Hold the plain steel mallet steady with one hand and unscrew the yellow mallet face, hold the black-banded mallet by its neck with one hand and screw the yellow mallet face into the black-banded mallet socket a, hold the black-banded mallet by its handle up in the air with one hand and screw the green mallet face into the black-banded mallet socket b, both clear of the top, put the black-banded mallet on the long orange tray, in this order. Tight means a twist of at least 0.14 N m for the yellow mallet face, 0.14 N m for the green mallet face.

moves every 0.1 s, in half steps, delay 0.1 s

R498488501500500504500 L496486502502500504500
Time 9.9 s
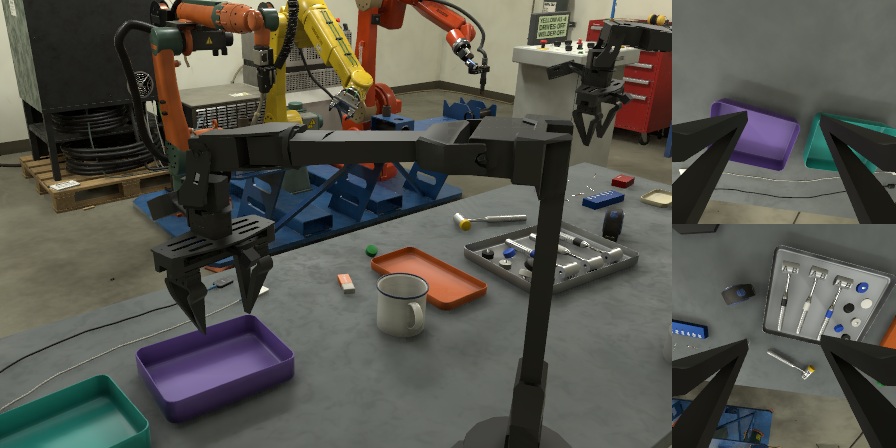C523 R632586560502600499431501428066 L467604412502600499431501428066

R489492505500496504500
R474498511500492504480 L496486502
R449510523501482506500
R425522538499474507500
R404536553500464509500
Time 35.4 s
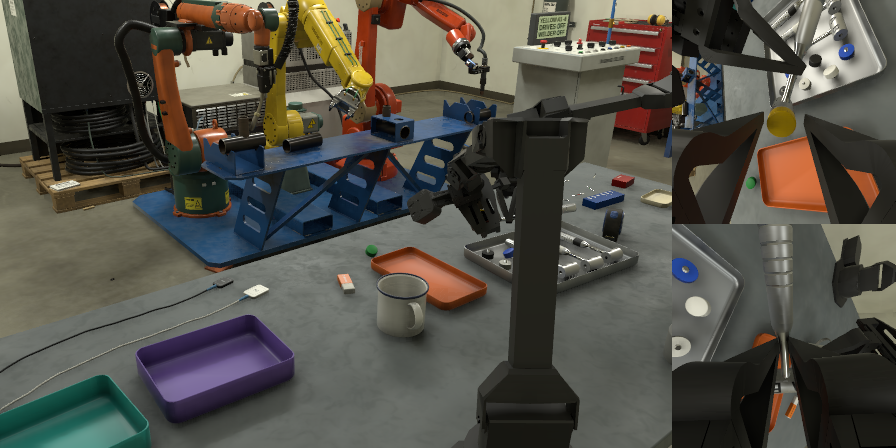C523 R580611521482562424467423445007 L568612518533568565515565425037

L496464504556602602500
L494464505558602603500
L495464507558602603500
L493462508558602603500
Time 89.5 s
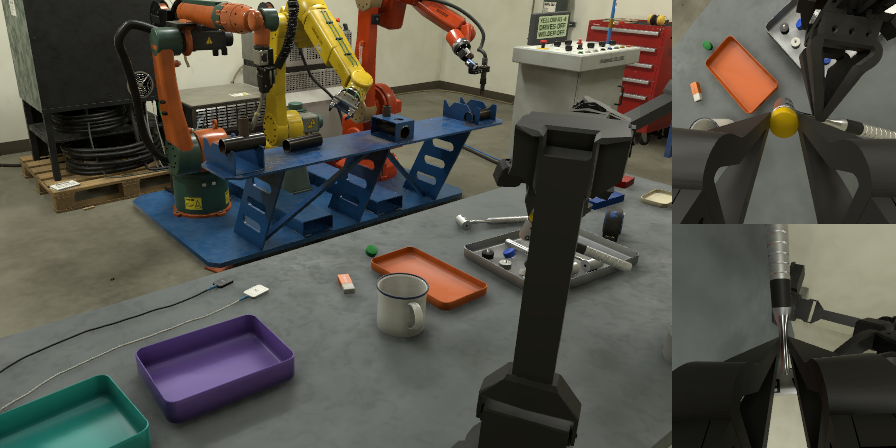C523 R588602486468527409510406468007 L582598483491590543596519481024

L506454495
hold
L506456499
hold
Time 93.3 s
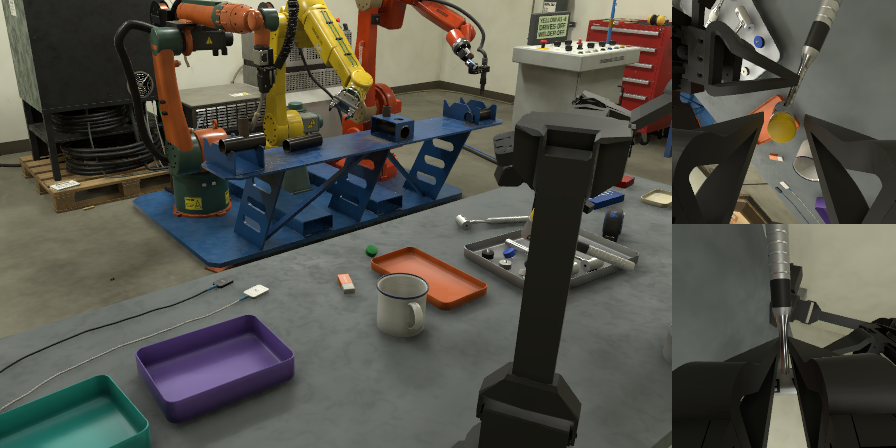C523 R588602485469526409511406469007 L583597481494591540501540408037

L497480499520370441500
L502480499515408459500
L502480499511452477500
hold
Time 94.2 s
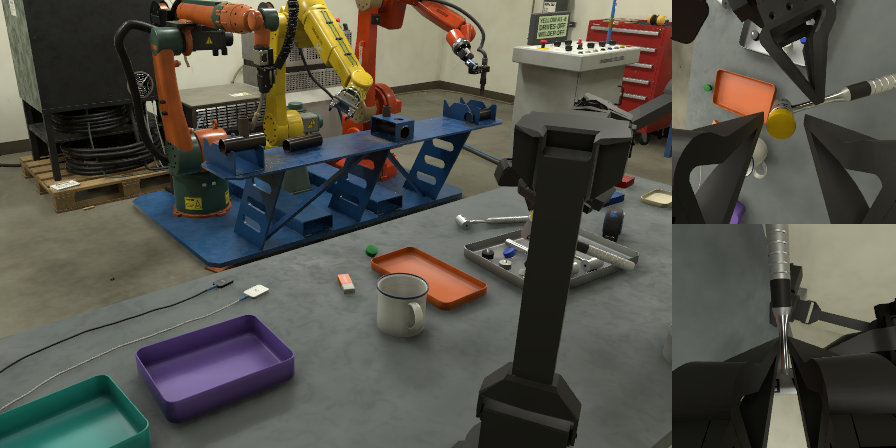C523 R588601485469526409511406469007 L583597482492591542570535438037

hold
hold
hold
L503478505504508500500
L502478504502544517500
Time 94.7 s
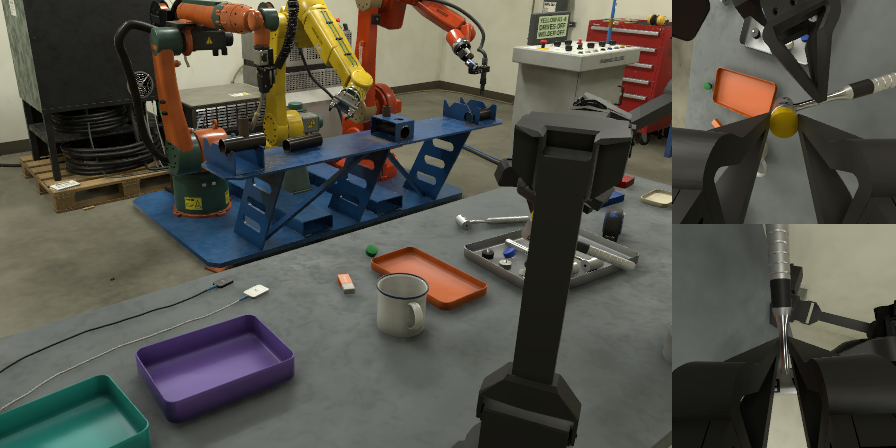C523 R588602485469527409511406469007 L582597481491591541571535438024

L504476503497588535500
L504476503496622549500
L504476503494634555500
L504476503492638555500
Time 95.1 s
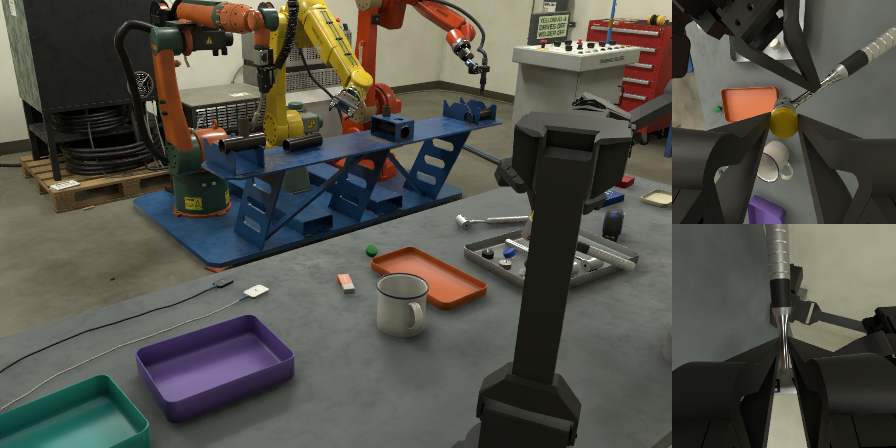C523 R589602485469527409511406468007 L582597481492591541535541415024

L504476503493638557500
L504476503491638558500
L504476503491638558500
L504478504491638558500
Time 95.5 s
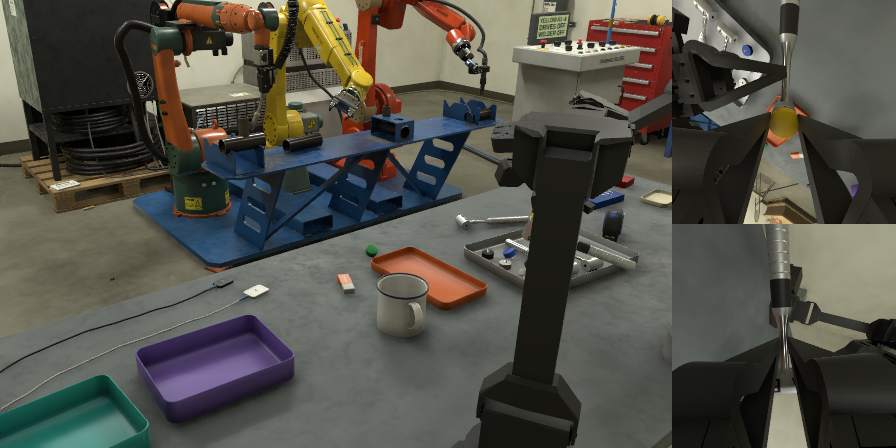C523 R589601485469526409511406469007 L582597481493592539450531419024

L503480505491640558500
L503480505491640558500
L503480505491638558500
L503480505492638560500
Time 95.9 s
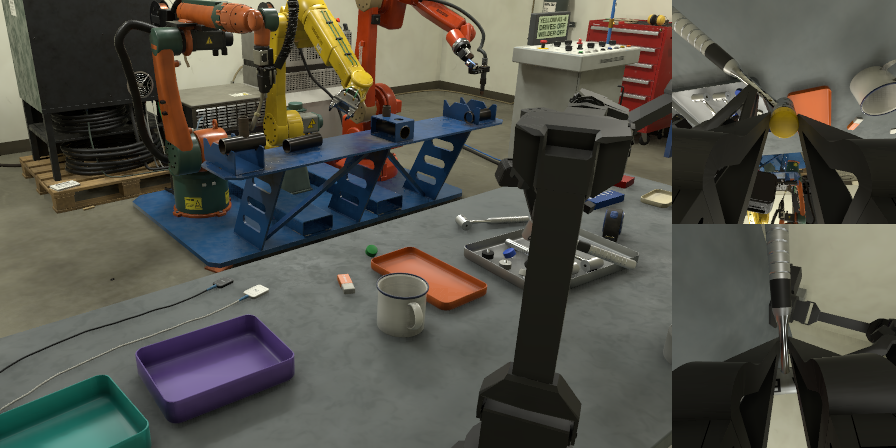C523 R589601485469526409511406469007 L582597481493593537402499483024

L503480505492638560500
L501478506492640560500
L501478506492640560500
L501478506492640560500
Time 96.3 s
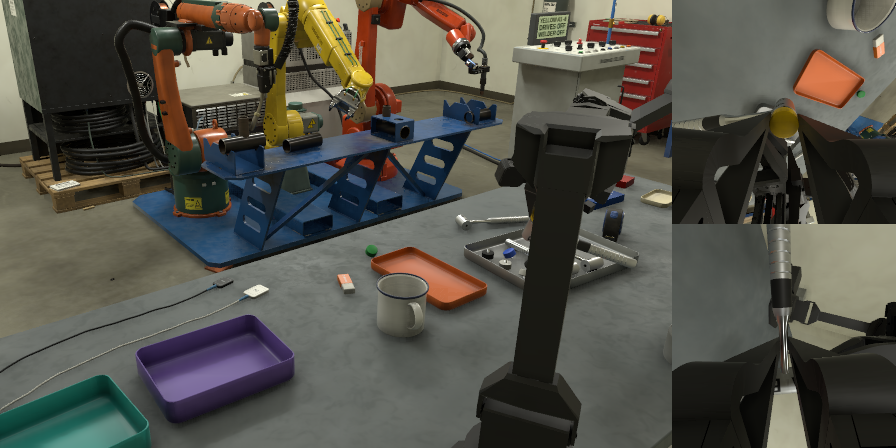C523 R588601485469526409511405469007 L582597481491593536425469559024

L501480506492638560500
L501480506492638560500
L500480504492638560500
L500480504493640562500
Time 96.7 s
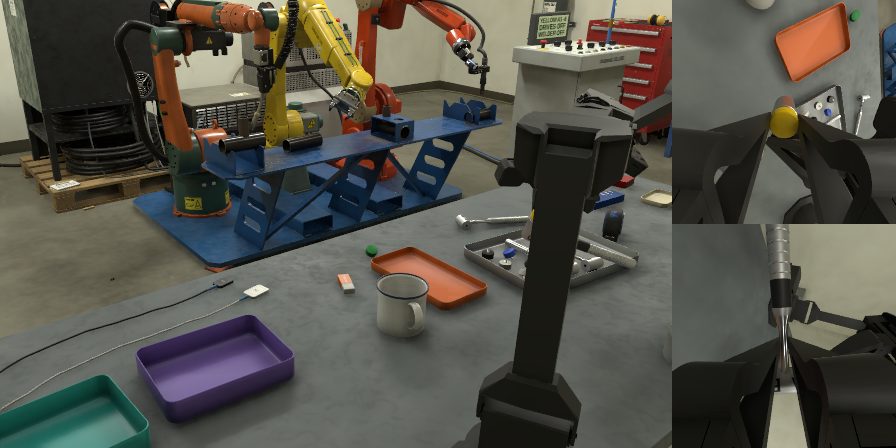C523 R588601485469526409511405470007 L582597481489592537503463593024

L500480504495640561500
L502480504494642559500
L502478504494642559500
L503478501493640557500
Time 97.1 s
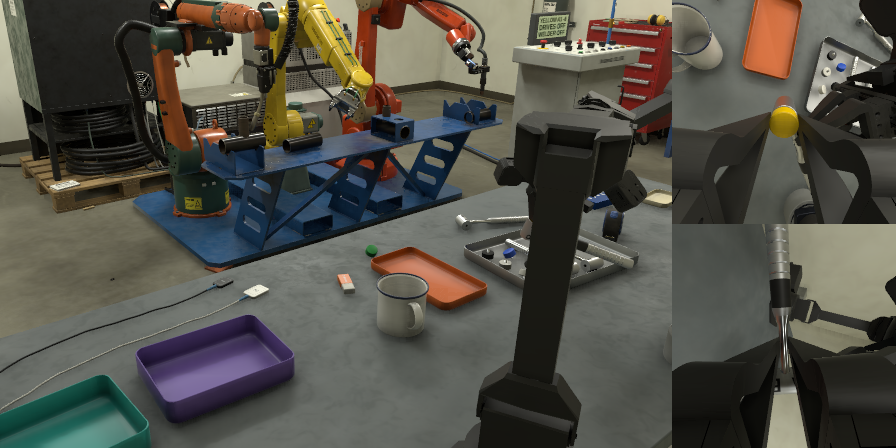C523 R588601486468526409511406469007 L582597482488591539579485559024

L503478501494632555513
L504478500498596537500
hold
L502480499504520504500
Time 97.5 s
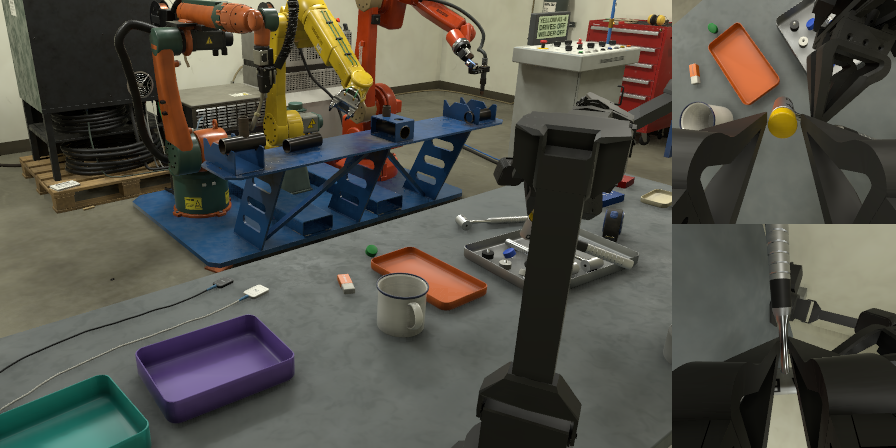C523 R588601486468526409511406469007 L582597482489590541598516489035

L499480498505498497500
L499480498510456479500
L499480498513412460500
L500480500517380445500
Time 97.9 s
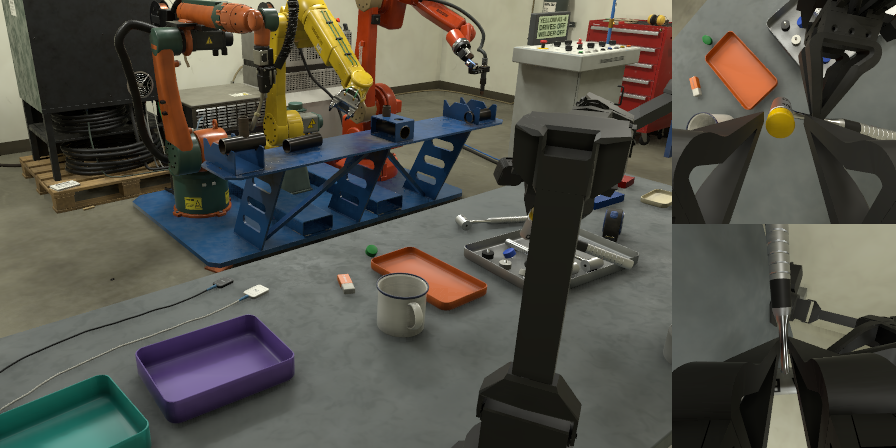C523 R588601486468526409511406469007 L583597482490590542597518483037

L503478501519366439500
L504478503518362437500
L504478503518362437500
L506480504518362437500
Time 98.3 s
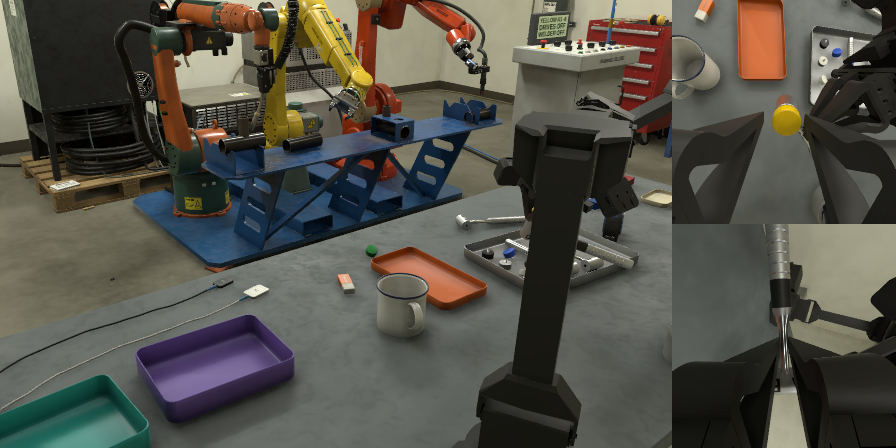C523 R588601486468526409511406469007 L582597481488591540580485558037

L507482505518362437500
L505482506518360437500
L505482506518360437500
L504482507518360437500
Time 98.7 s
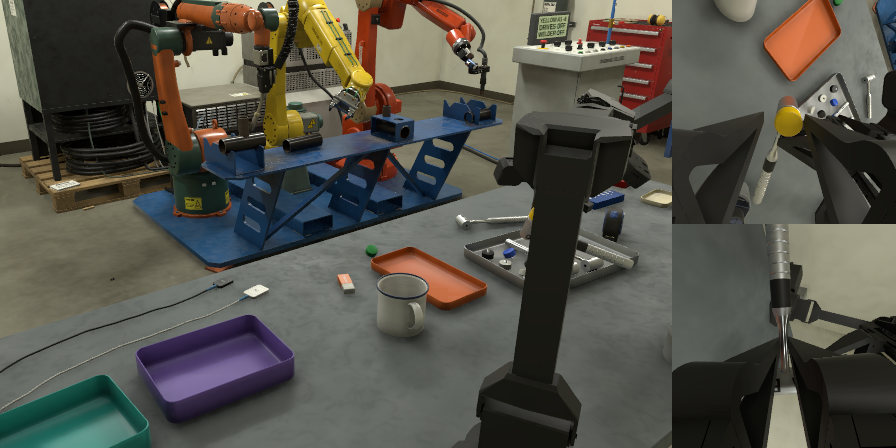C523 R588601486468526409511406469007 L582597481488592538506463593037

L502482508520360436500
L499482507520360436500
L499482507519358435500
L499482507519358435500
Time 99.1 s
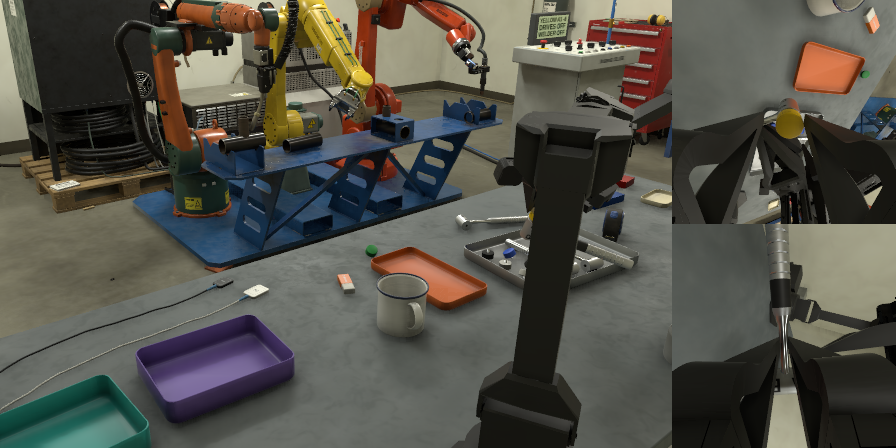C523 R588601486468526409511406469007 L583597481490593537427468560037

L499482507519358435500
L498480505520360436500
L498480505520360436500
L496480502520360436500
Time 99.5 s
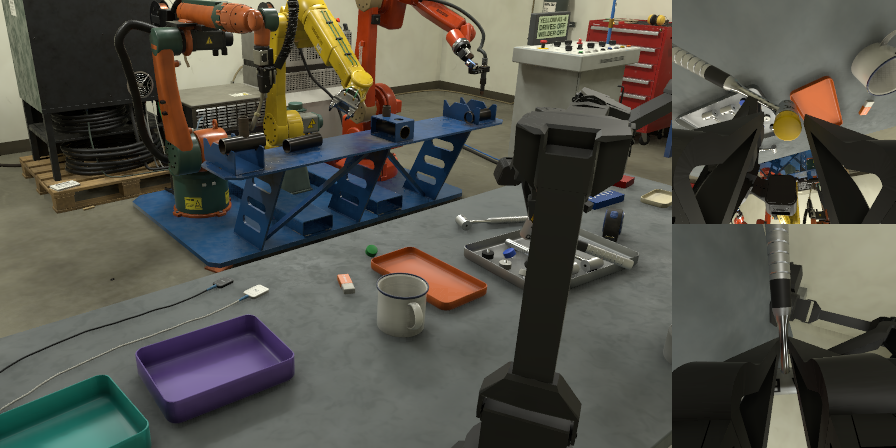C523 R588601486468526409511406469007 L583597481493593537402499483037

L496480502519360435500
L496480500519360435500
L496480500520360436500
L496480500520360436500
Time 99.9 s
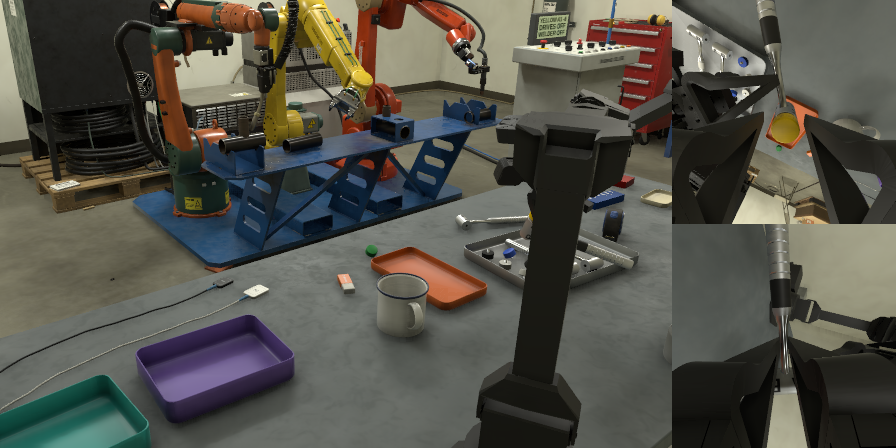C523 R588601486468526409511406469007 L583597482494592539450531419037

L496478500520360436500
L497478499520360436500
L500478500520368441500
L502480499514408457500
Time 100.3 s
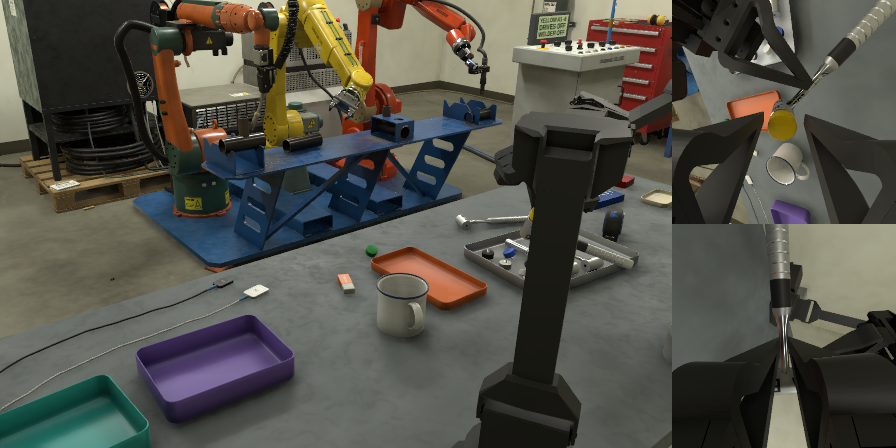C523 R588601486468526409511406469007 L582597482493591541537540416037

L504480498511452477500
hold
hold
L502480499505498497463
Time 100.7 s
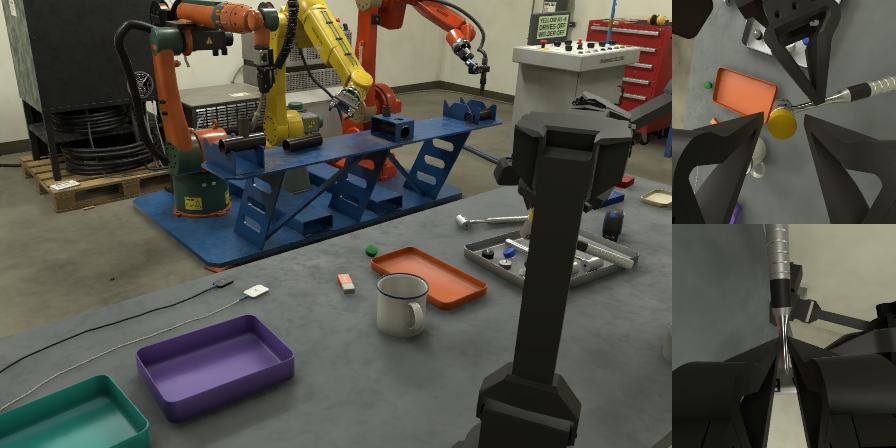C523 R588601486468526409511406469007 L582597482492591542573534441037

hold
L502482499
hold
L504482498505508502500
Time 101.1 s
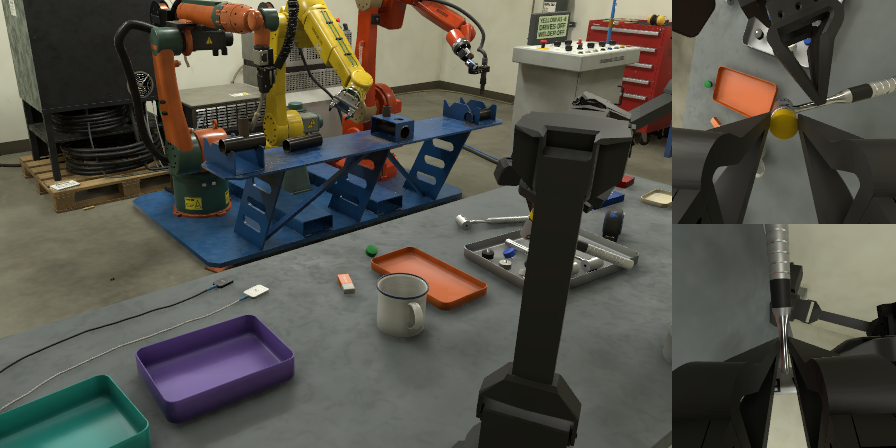C523 R588601486468527409511406469007 L582597482492590542574534441024

L504482498500546518500
L504482498497590538500
L504482498493624553500
L504482498492636555500
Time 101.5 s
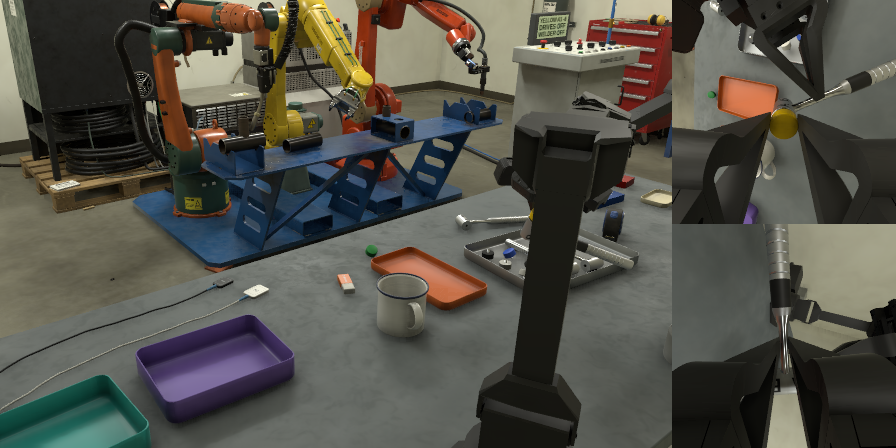C523 R588601486469527409511406469007 L582597482492591542563537432024

L504482498491638558500
L503480501491638558500
L503480501491638558500
L504480503489640559500
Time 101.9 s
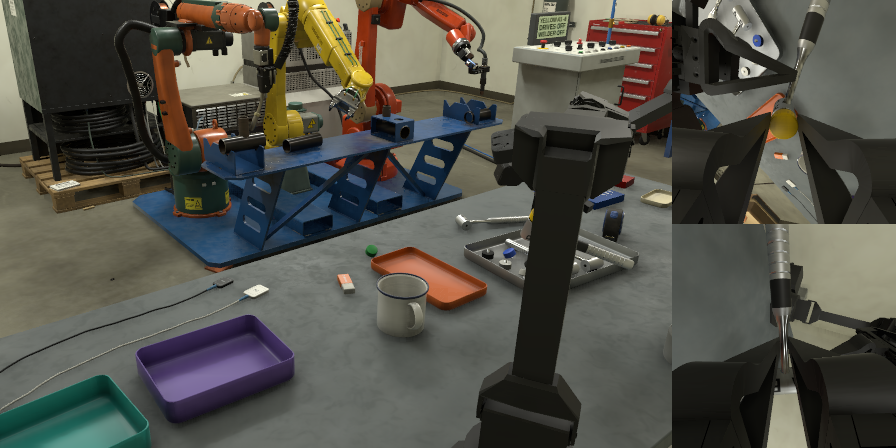C523 R588601485469527409511406468007 L582597481493591540473537411024

L502480504489640559500
L502480504489640559500
L502480504491638558500
L503482505491638558500
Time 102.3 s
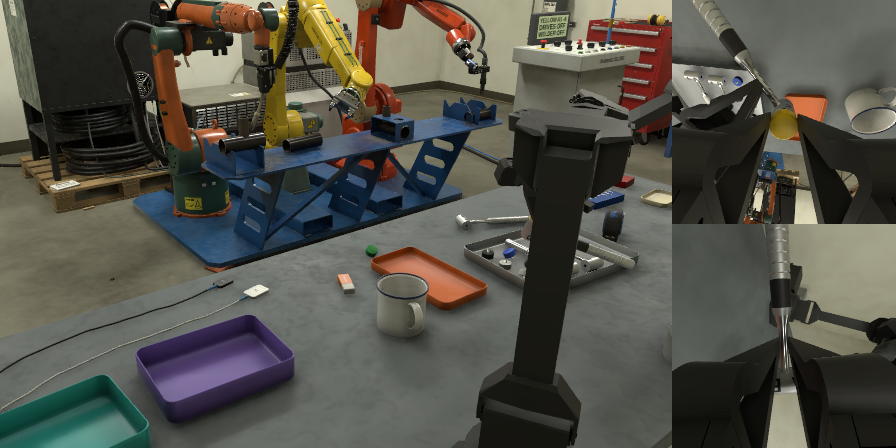C523 R588601485469526409511406469007 L582597481493592538408509461024

L503482505492640560500
L504480507492642560500
L505480506492640560500
L505480506492640560500
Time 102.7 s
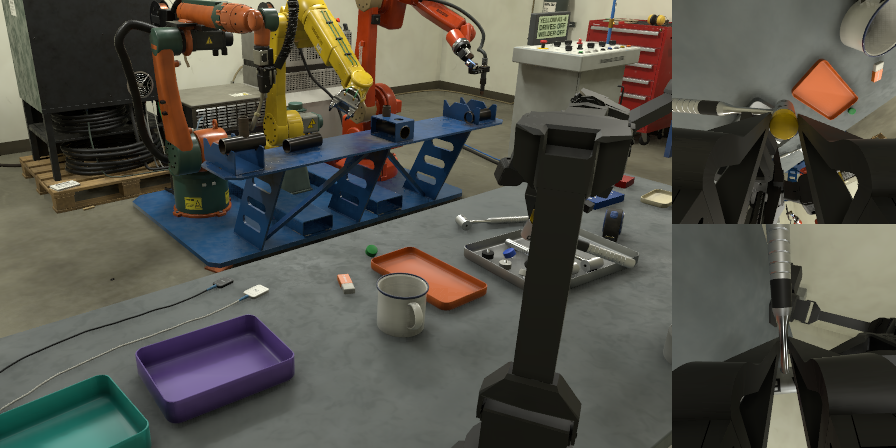C523 R588601485469526409511406469007 L582597481491593537407479530024

L505482506492640560500
L505482506490642561500
L504482504490642561500
L504482504492642560500
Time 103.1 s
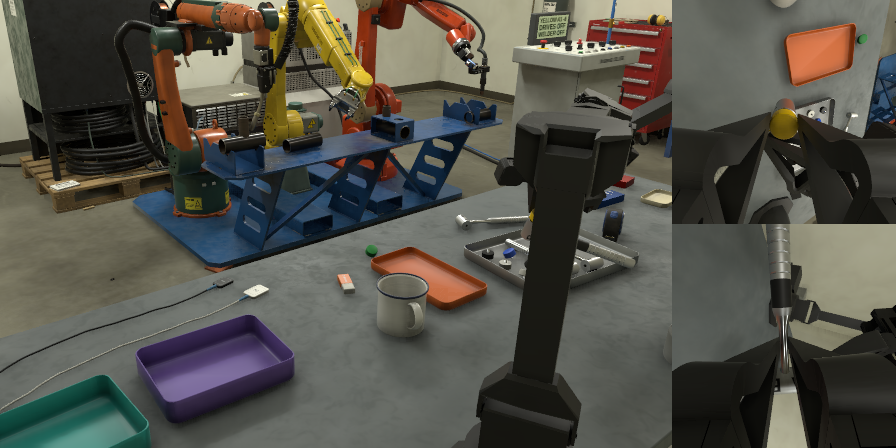C523 R588601485469526409511406469007 L582597481489592537480461590024

L504484504492640560500
L504484504492640560500
L505484502492642560500
L506482499492642560500
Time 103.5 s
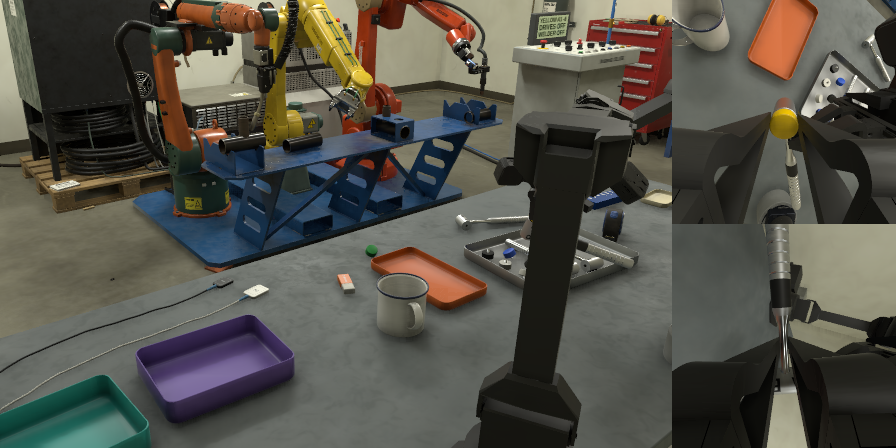C523 R588601486468526409511406469007 L582597482488591539563477574024

L505482497492642560500
L507482496492634555513
L505482497497596538500
L505482497501552520500
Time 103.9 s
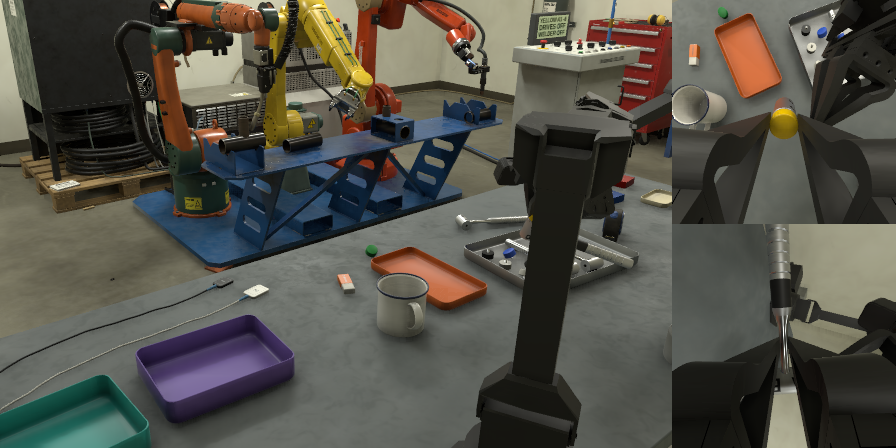C523 R588601486468527409511406469007 L582597482489590541599510504026

hold
L502480499505500497500
L502480499510460479500
L502480499513414460500
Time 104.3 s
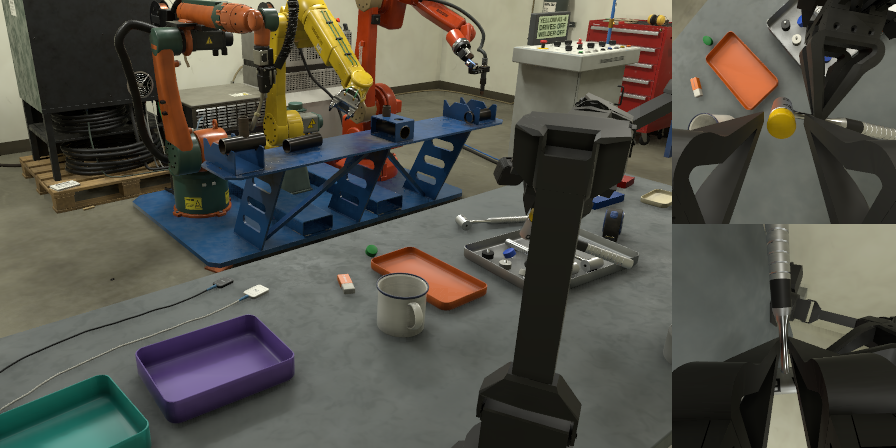C523 R588601486468527409511406469007 L582597482490590541597519482037

L502480499517378445500
L504478498519366439500
L505478502520362438500
L506478504520362438500
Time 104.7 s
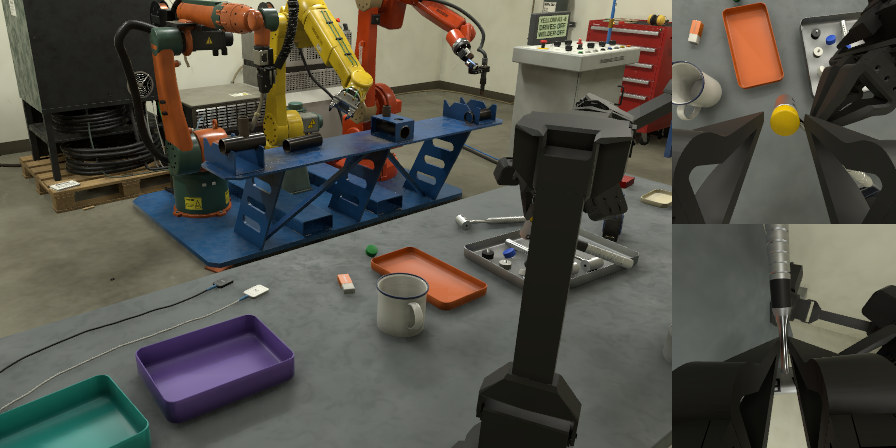C523 R588601486468527409511406469007 L582597481489591540591494540037

L505480506520362436500
L505482506518362437500
L505484506517362436500
L504484507517360436500
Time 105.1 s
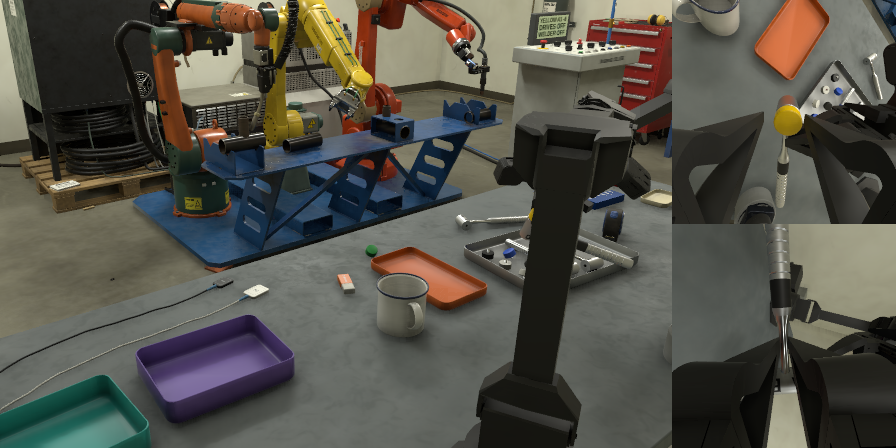C523 R588601486468527409511406469007 L582597481488591539528465590037

L501482506517358436500
L499480507518358437500
L500482509518358437500
L500482509520360436500
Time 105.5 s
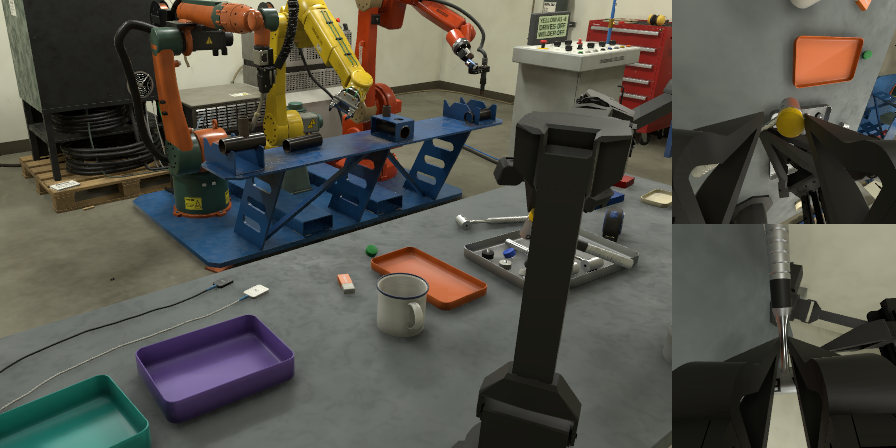C523 R588601486468527409511406469007 L582597480490593537443464574037

L501482511520360436500
L500482509519360435500
L499482507519360435500
L498482505519358435500
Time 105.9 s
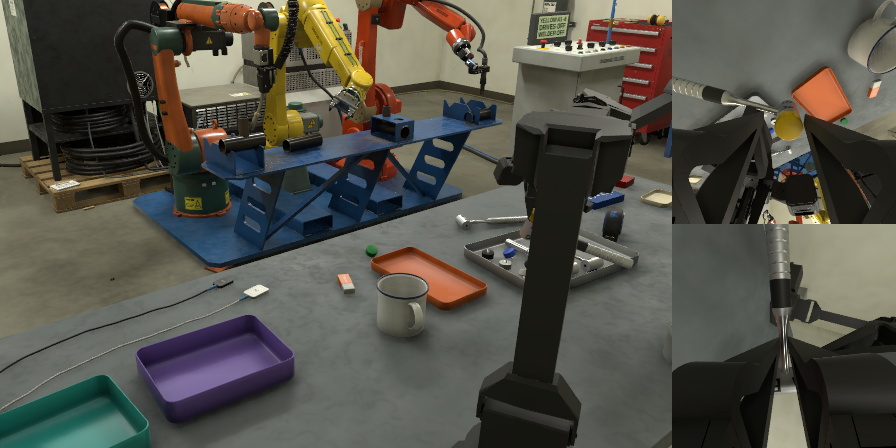C523 R588601486468527409511406469007 L583597481492593537401490504037

L497482504518358437500
L496482500518360437500
L496480500520360436500
L496478500520360436500
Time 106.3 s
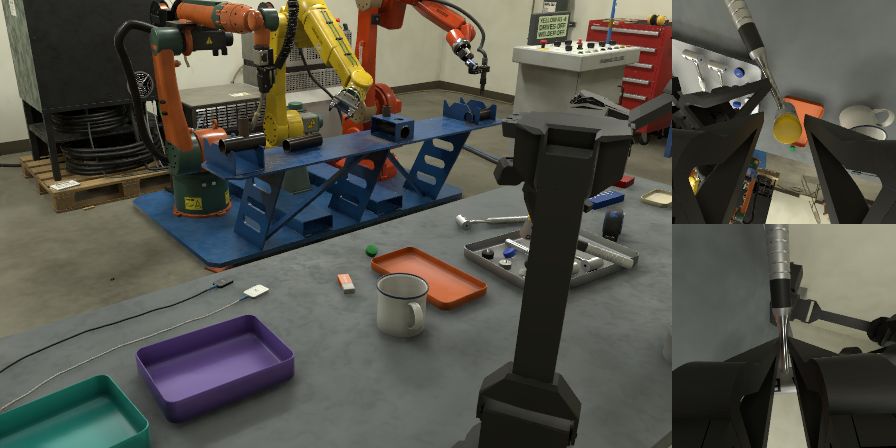C523 R588601486468527409511406469007 L583598482494592538432524430037

L496478500520360436500
L496478500520360436500
L497478499520360438500
L498478501520368441500
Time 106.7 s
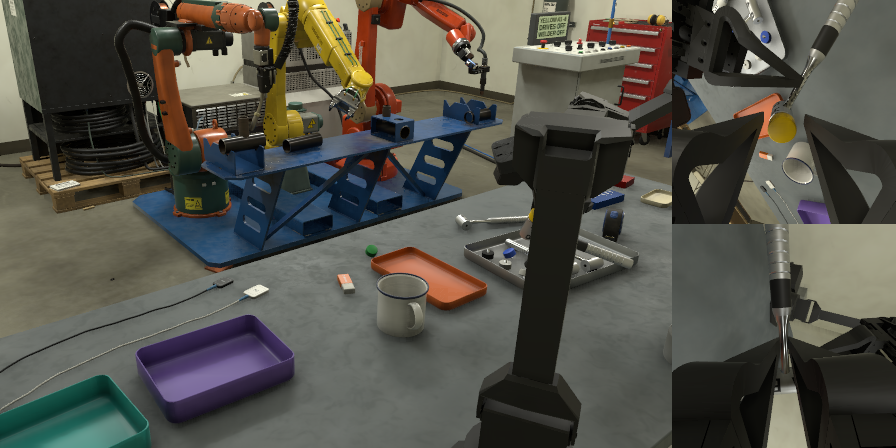C523 R588601486468527409511406469007 L583597482494591540515541410037

L502480499515408459500
L502480499511450477500
hold
hold
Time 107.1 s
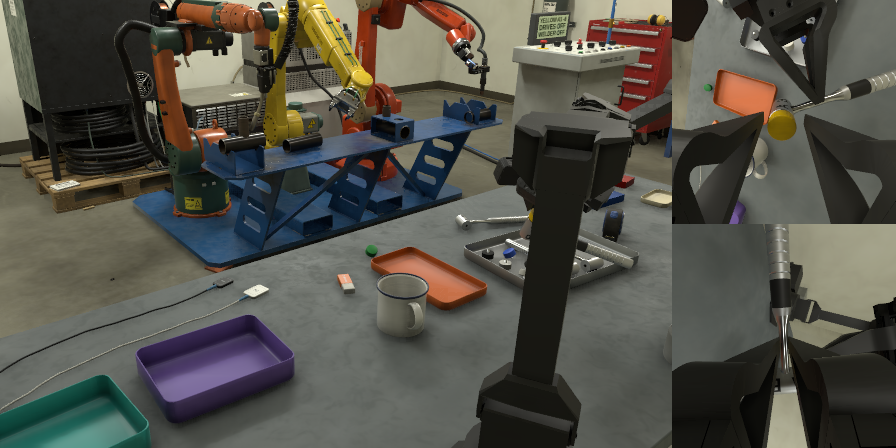C523 R588601486468527409511406469007 L582597482492591542572534440037

L498478496505500497500
L495478494505500497463
hold
L493478495
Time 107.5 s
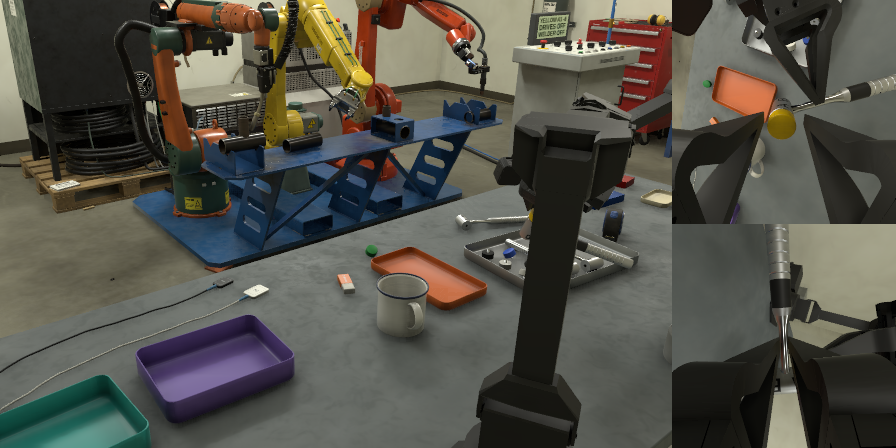C523 R588601486468527409511406469007 L582597482492591542574534441031

hold
hold
hold
L496480497505508502500
L497482499500546518500
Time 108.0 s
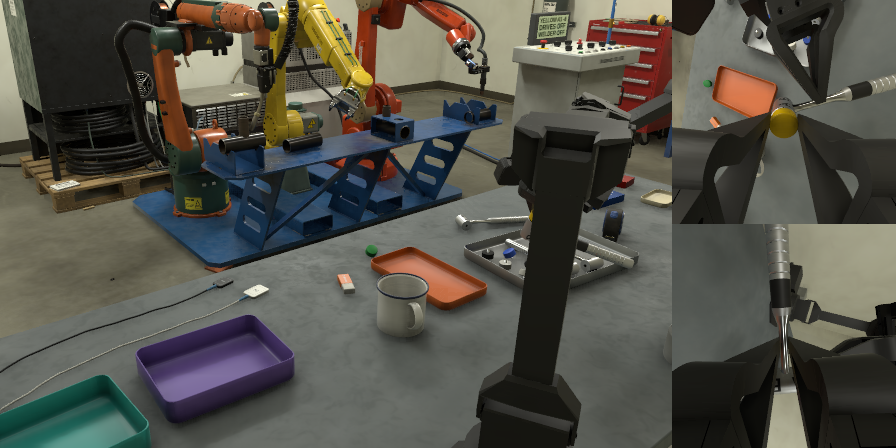C523 R588601485469527409511406469007 L582597481492590542574534441024

L500484500497588538500
L500484500493620553500
L501484502491634558500
L501484502491638558500
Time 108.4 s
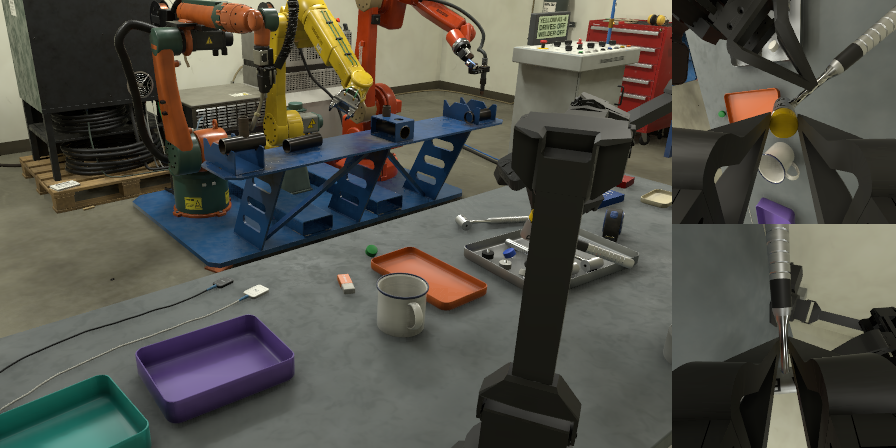C523 R588601485469527409511406469007 L582597481493591542528542414024

L501482502489638559500
L501482502489638559500
L499482503489638559500
L500484504489638559500
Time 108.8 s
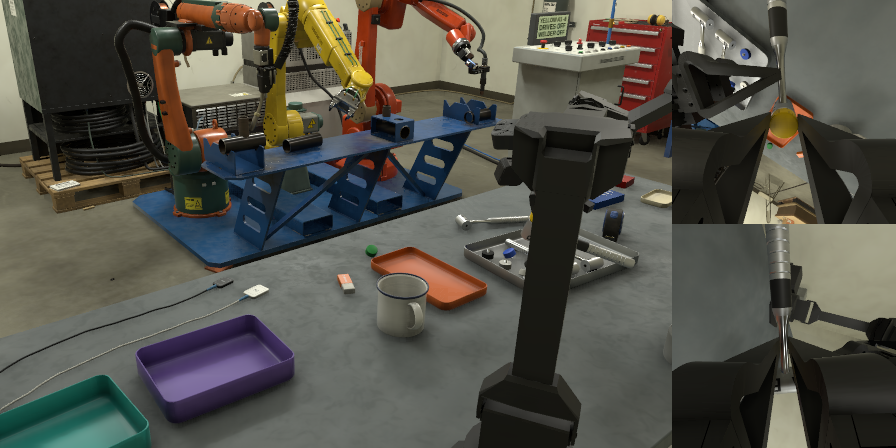C523 R588601485469526409511406469007 L582597481494592540443529423024

L498484505489638559500
L498484505490638561500
L498482505490640561500
L498482505492640560500
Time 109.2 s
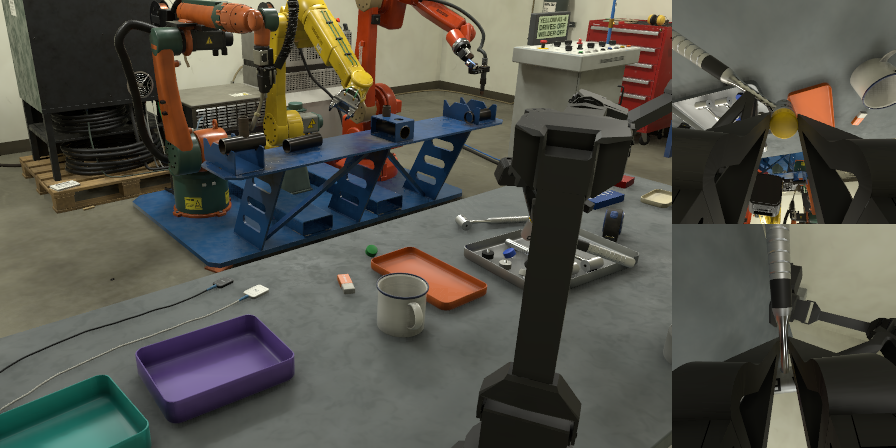C523 R588601485469526409511406469007 L582597481493593537401496490024

L501482506492640560500
L501482506492640560500
L501482506490640561500
L501482506490640561500
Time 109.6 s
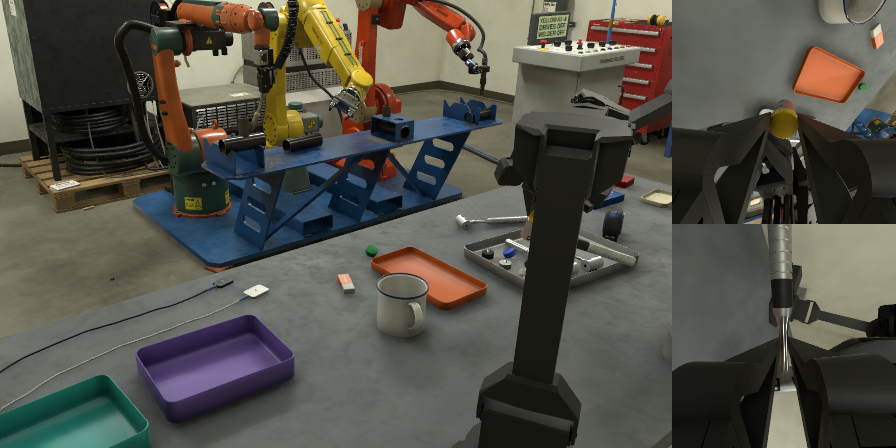C523 R588601485469526409511406469007 L582597481491592537432467565024

L501482506491640563500
L501482506491640563500
L501484506493640562500
L501484506492640560500
